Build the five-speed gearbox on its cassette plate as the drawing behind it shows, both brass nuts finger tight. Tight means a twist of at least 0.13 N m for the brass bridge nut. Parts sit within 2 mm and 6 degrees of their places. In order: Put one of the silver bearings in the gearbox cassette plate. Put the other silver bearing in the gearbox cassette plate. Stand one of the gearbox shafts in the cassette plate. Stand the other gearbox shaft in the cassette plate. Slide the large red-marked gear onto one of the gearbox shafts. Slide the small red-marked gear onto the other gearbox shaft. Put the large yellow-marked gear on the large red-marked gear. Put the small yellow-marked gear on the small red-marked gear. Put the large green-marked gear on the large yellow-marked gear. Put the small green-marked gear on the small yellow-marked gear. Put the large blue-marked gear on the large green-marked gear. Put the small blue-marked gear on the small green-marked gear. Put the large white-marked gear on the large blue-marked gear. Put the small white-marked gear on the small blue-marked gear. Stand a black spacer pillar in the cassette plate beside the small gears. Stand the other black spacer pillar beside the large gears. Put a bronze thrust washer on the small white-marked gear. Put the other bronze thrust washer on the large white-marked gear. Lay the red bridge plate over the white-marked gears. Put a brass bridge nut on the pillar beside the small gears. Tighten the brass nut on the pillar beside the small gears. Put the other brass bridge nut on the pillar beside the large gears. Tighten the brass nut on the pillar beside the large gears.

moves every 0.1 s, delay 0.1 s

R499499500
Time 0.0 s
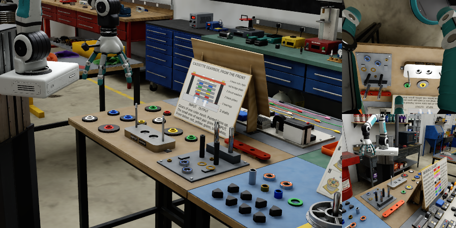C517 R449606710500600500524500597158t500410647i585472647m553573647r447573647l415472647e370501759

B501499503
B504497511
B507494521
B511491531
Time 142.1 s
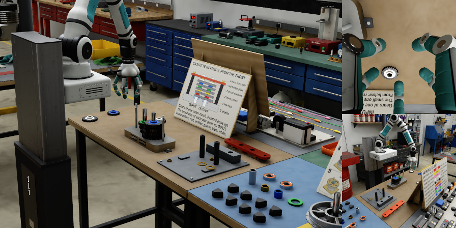C517 R452660848501600500530500595072t500456647i542487647m526536646r474535646l459486647e428514793

R474507546501498500500
R474507545
R475508545501499501500
R476512544501498501500
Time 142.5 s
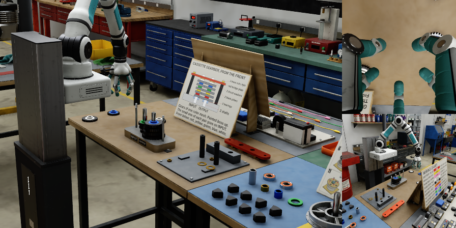C517 R441664869501600500528500596072t500456647i542487647m526536646r474535646l459486647e424522805

R477518541
R482527531
R488534520
R494532509
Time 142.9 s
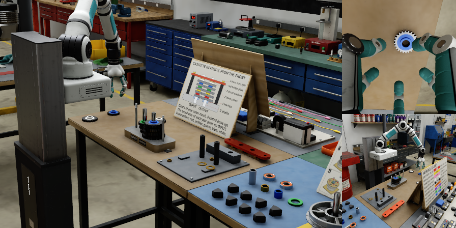C517 R431672887500600500526500596072t500456647i542487647m526536646r474535646l459486647e420534818

R498524502
R500514499
R500507498
R500502499
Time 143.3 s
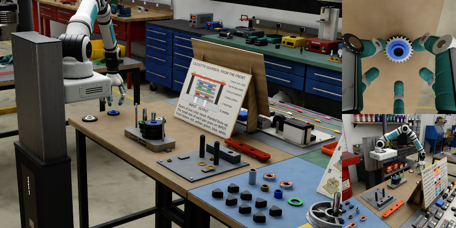C517 R430684890500600500527500596072t500456647i542487647m526536646r474535646l459486647e420543824

hold
hold
hold
R500506498500505500500
R501515497500509500500
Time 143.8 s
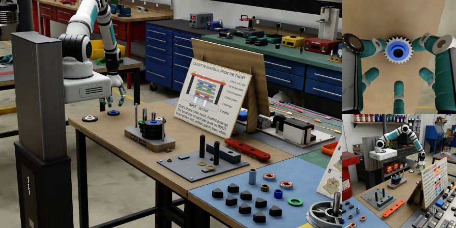C517 R430684890500600500527500596072t500456647i542487647m526536646r474535646l459486647e420543824

R501522497500508500500
R500523498501505500500
R499520499
R499514499
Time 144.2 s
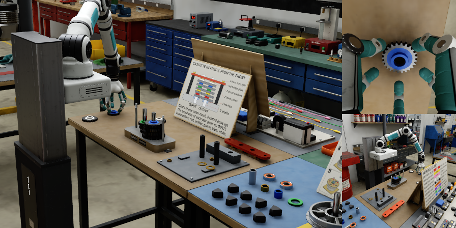C517 R430693889500600500537500593072t500456647i542487647m526536646r474535646l459486647e421549827

R500506499
R500501498
hold
Rl499500500
Rt500502500i498500500m499499500r501499500l501500500
Rt500506500i495501500m497496500r503496500l504501500
hold
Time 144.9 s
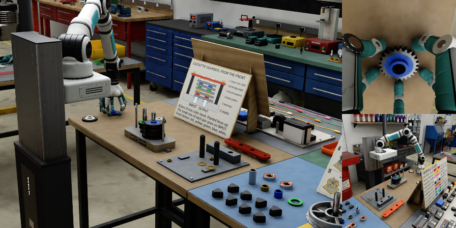C517 R430697889500600501537500593071t500456647i542487647m526535646r474535646l459487646e421552829

Rt500506499i495502500m497496500r503496500l504501500
Rt500506499i495502500m497496500r503496500l504501500
Rl504502500
Rt500504500i496502500m497496500r503497500
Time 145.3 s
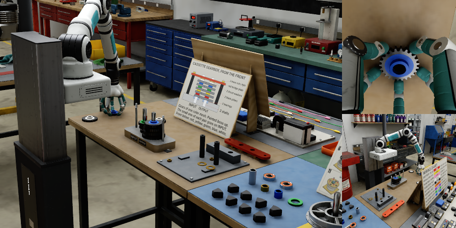C517 R430697889500600500537500593059t500463646i536488646m522531646r477531646l463487646e421552829

Rt500499500i495502500m497496500r503496500l504502500
Ri500501500m501500500r500501500l504501500
Rt500505499i493502498m496494498r504495498l506502499
Rt500516494i479507491m487482491r513483491l519506492
Rt500525489i467511482m479472482r520473483l531510483
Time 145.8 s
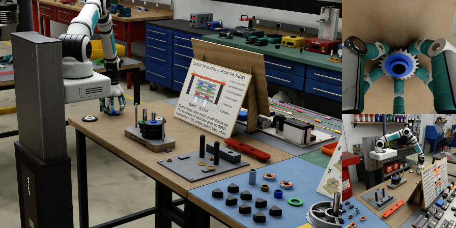C517 R430697889500600501537499593056t500463646i535488647m521529647r479529647l466489647e421552828

Rt500527487i465512479m478470479r522470480l535511480
Rl534511480
Rr521471480
hold
Ri466510481
R500498498
R500488498
R501476496
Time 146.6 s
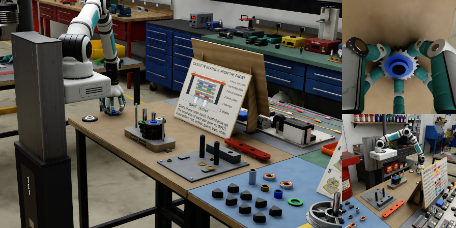C517 R430697889500600501537500593052t500466646i532490646m520527646r480527646l468489646e421552829

R506464487500499500500
R511458478
R516462468500499500500
R519470460
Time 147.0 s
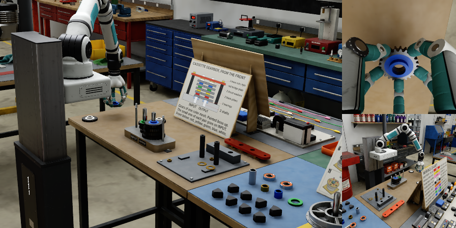C517 R433682883500600501536499593052t500466646i532490646m520527646r480527646l468489646e422540822

R521476456500498500500
R523478455
R523480455499498500500
R523481454
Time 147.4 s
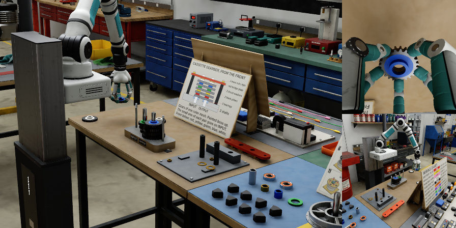C517 R443672864500600501534499594052t500466646i532490646m520527646r480527646l468489646e426526809

R523481454499499499500
R523480454500498499500
R522480454
R522481454499498500500
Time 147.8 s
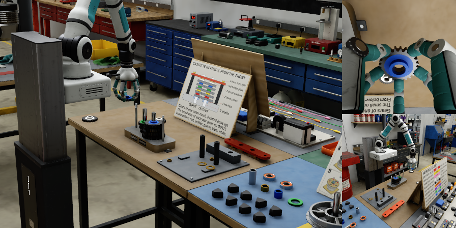C517 R453664844500600501531499595052t500466646i532490646m520527646r480527646l468489646e430516795

R523481455
R523480455499499500500
R523480454499498500500
R523481454
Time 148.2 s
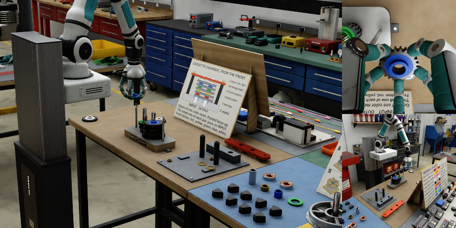C517 R463656825500600501529499596052t500466646i532490646m520527646r480527646l468489646e430509780

R523484454500498499500
R522489455
R519500462499499500500m478471480l533512481
R515511472499499500500
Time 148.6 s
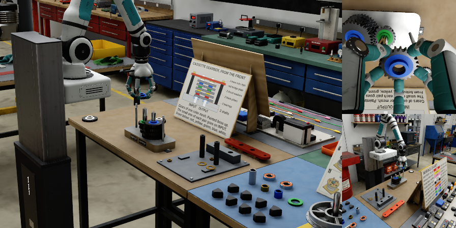C517 R473650805500600502527498596052t500466646i532490646m520527646r480527646l468489646e429504766

R509515484
R504514493
R501510497
R500505498
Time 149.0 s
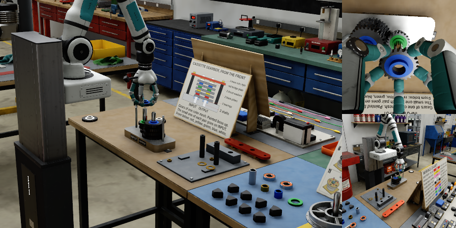C517 R476657799500600501526499597052t500466646i532490646m520527646r480527646l467490646e434506767

hold
hold
R500499499
hold
hold
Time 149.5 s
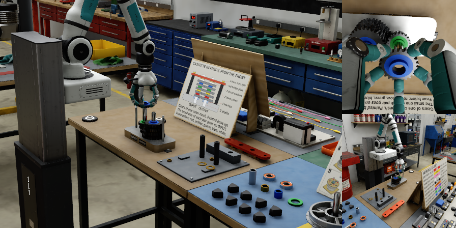C517 R476658799500600501526499597052t500466646i532490646m520527646r480527646l467490646e436507768

hold
R499504498
R499509498
R499510499
R500510499
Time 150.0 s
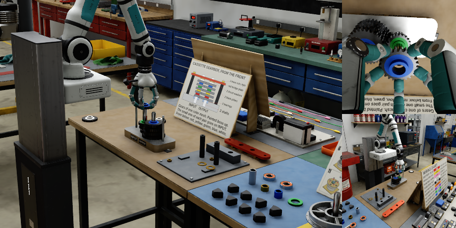C517 R476660799500600501526499597052t500466646i532490646m520527646r480527646l467490646e437508770

R500515499
R500520499
R500520499
R500516499
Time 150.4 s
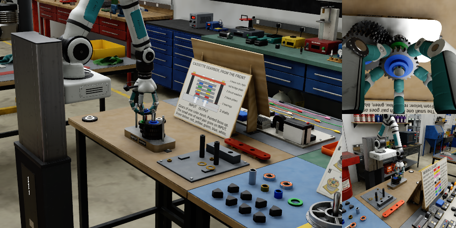C517 R476667799500600501526500597052t500466646i532490646m520527646r480527646l467490646e443511774

R500509498
R499502498
hold
hold
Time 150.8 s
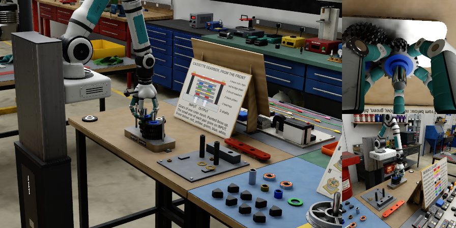C517 R476672799500600501526499597052t500466646i532490646m520527646r480527646l467490646e447514777

Rt500520491i473507487m482478486r517477486l526509487
Rt500507498i490502497m493492497r506492497l509503497
Rt500499500i500500501m500500501r500500501l500500501
Ri501500500m500501500r499500500l499500500
Rm500500499r500500499
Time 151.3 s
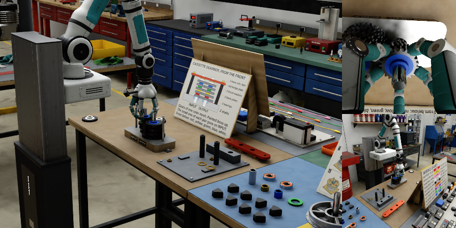C517 R476672799500600501526499597054t500465646i534489647m521529647r480529647l467490646e447514777

Rt500499500i500500499r500500499l499499500
Rt500497499i502499499m501501499r498501499l497499500
Rt500497500m502503500r498503500l495498500
Rr498502500l494498500
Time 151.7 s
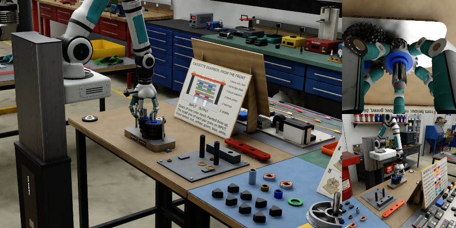C517 R476672799500600501526499597056t500463646i535489646m521529646r479529646l467490646e447514777

Rl495497501
Rl496498501
hold
hold
R500488499t500496500i504499500m503504500r497504500l494497501
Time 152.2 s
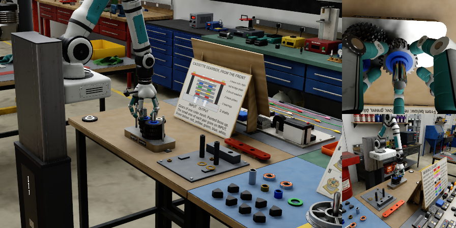C517 R476672799500600501526499597061t500461646i537488646m523531646r477531646l462488645e447514777

R500474499t500492500i508497500m505507500r495507500l489496501
R498462500t500489501i511496501m506509501r493509501l490497501
R495458502m505507500r495507500l494498500
R487465510t500495500r497505500
